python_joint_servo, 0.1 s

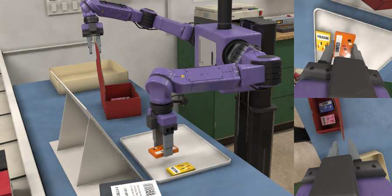R joints 112 36 84 63 -18 -113 -21, 602 -182 1110, 0 43 -90, 100 -2 -1, 29. L joints 125 78 55 85 -48 -109 54, 485 526 941, 0 0 -100, 25 -97 0, 48. Torso joints 699. Base. Camera 749 1532 1481, -20 -92 -34, -97 23 -5
right.servo_j([1.960, 0.632, 1.474, 1.097, -0.316, -1.973, -0.362])
right.gripper.move(0.029)
left.servo_j([2.178, 1.362, 0.958, 1.482, -0.840, -1.900, 0.944])
left.gripper.move(0.048)
torso.move(0.699)
base.move(0.000, 0.000, 0.000)

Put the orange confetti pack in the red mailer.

right.servo_j([1.960, 0.633, 1.474, 1.098, -0.316, -1.972, -0.363])
left.servo_j([2.192, 1.356, 0.959, 1.507, -0.826, -1.918, 0.978])
left.gripper.move(0.039)
